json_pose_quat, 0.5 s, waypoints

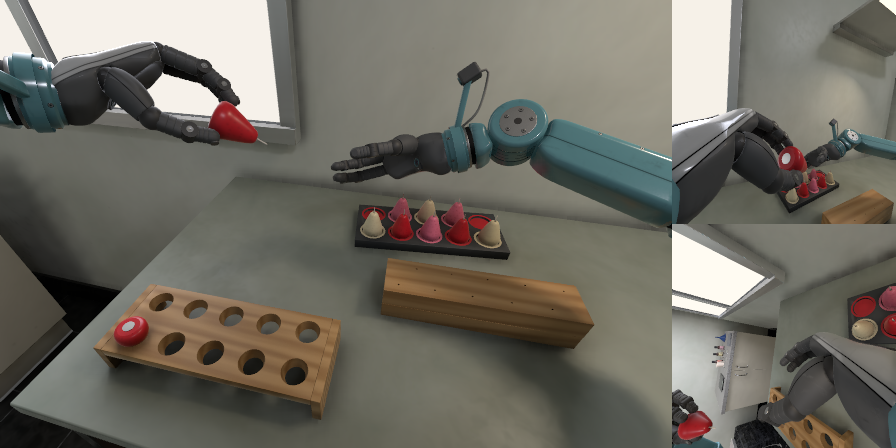R 586 -158 229, -8 100 6, 74 10 -67, 66, tips 16 6 125, 21 87 126, 4 87 126. L 558 5 321, -23 -82 -52, -79 47 -40, 33, tips 15 -21 124, 24 -69 125, 6 -69 125. Base. Head -16 38. Camera 191 -24 441, 76 -22 -61, -28 -96 0
{"right": {"position": [0.586, -0.158, 0.229], "rotation": [0.676, -0.616, -0.302, -0.269], "gripper": 0.066, "thumb": [0.016, 0.006, 0.125], "index": [0.021, 0.087, 0.126], "middle": [0.004, 0.087, 0.126]}, "left": {"position": [0.558, 0.005, 0.321], "rotation": [0.305, 0.346, -0.802, 0.380], "gripper": 0.033, "thumb": [0.015, -0.021, 0.124], "index": [0.024, -0.069, 0.125], "middle": [0.006, -0.069, 0.125]}, "base": [0.000, 0.000, 0.000], "head": [-0.281, 0.662]}

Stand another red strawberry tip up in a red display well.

{"right": {"position": [0.542, -0.072, 0.272], "rotation": [0.809, -0.490, -0.064, -0.318]}, "left": {"gripper": 0.018, "thumb": [0.016, -0.037, 0.120], "index": [0.023, -0.060, 0.123], "middle": [0.006, -0.060, 0.122]}, "head": [-0.283, 0.660]}
